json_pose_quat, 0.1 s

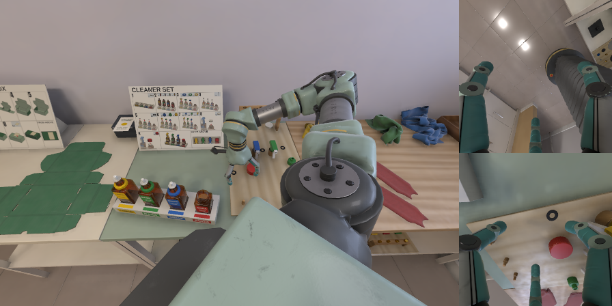R 307 -435 69, -9 -4 -100, -4 -100 4, 107, tips 0 -61 147, 53 31 147, -54 31 147. L 304 429 349, 0 0 -100, 50 -87 0, 142, tips 0 82 147, 71 -41 147, -71 -41 147. Base. Head -52 47. Camera 73 -63 659, 41 -53 -74, -79 -61 0
{"right": {"position": [0.307, -0.435, 0.069], "rotation": [0.021, 0.999, -0.020, -0.043], "gripper": 0.107, "thumb": [0.000, -0.061, 0.147], "index": [0.053, 0.031, 0.147], "middle": [-0.054, 0.031, 0.147]}, "left": {"position": [0.304, 0.429, 0.349], "rotation": [0.000, -0.966, -0.259, 0.002], "gripper": 0.142, "thumb": [0.000, 0.082, 0.147], "index": [0.071, -0.041, 0.147], "middle": [-0.071, -0.041, 0.147]}, "base": [0.000, 0.000, 0.000], "head": [-0.909, 0.826]}

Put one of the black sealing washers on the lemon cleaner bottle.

{"right": {"position": [0.328, -0.445, 0.058], "rotation": [0.009, 0.996, -0.081, -0.019], "gripper": 0.087, "thumb": [0.000, -0.052, 0.147], "index": [0.043, 0.025, 0.147], "middle": [-0.044, 0.025, 0.147]}, "head": [-0.907, 0.826]}
